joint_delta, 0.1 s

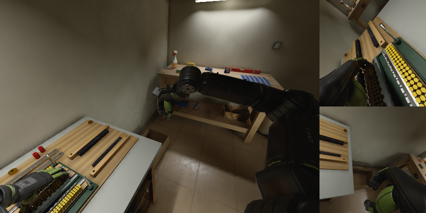R joints 108 69 -91 119 75 -77 51, 467 -285 262, -1 0 -100, 100 0 -1, 30, tips 15 24 124, 24 69 125, 6 69 125, -10 40 66, -21 39 59. L joints 97 58 -120 108 64 -29 12, 499 220 57, 17 13 -98, -65 76 -1, 96, tips 15 29 113, 22 -124 113, 4 -120 116, -12 -117 116, -28 -114 95. Torso joints 450. Base. Camera 99 -45 590, 73 -42 -54, -50 -87 0

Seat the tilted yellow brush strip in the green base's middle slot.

R500500500500500500500501t501500500i500500500m500500500r500500500l500500500 L499502502501498503501500t500504496i500496496m500495496r500495497l500497497 B500500500
